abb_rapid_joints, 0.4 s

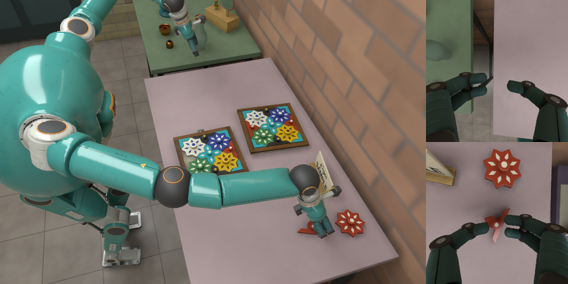R joints 100 56 -74 37 -91 66 -98, 742 -418 884, 36 -5 -93, 19 -97 13, 23, tips 0 -21 129, 12 19 131, -12 19 131. L joints 92 93 -57 124 -97 88 -30, 478 335 965, 30 15 -94, 10 -99 -12, 30, tips 0 24 129, 12 -23 131, -12 -23 130. Torso joints 415. Camera 386 -784 1742, 9 63 -77, 99 -14 1
T_ROB_R: MoveAbsJ [100.2,56.3,-74.3,37.4,-90.5,66.3,-98.4], vmax, fine, tool0;
T_ROB_R: g_MoveTo 22.5;
T_ROB_R: Set_thumb [0.0,-20.6,129.2];
T_ROB_R: Set_index [11.5,19.0,130.6];
T_ROB_R: Set_middle [-11.5,19.0,130.8];
T_ROB_L: MoveAbsJ [91.5,93.2,-57.4,123.7,-96.6,87.6,-30.5], vmax, fine, tool0;
T_ROB_L: g_MoveTo 30.1;
T_ROB_L: Set_thumb [0.0,24.2,129.3];
T_ROB_L: Set_index [11.5,-23.0,130.5];
T_ROB_L: Set_middle [-11.5,-22.9,130.2];
Set_torso [414.7];

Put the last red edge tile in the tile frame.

T_ROB_R: MoveAbsJ [100.1,54.4,-74.3,33.7,-90.5,65.9,-100.3], vmax, fine, tool0;
T_ROB_R: Set_thumb [0.0,-19.7,129.2];
T_ROB_R: Set_index [11.5,18.3,130.5];
T_ROB_R: Set_middle [-11.5,19.1,130.7];
T_ROB_L: MoveAbsJ [91.5,93.2,-57.4,123.6,-96.6,87.6,-30.5], vmax, fine, tool0;
T_ROB_L: g_MoveTo 29.9;
T_ROB_L: Set_index [11.5,-22.5,130.4];
T_ROB_L: Set_middle [-11.5,-22.9,130.0];
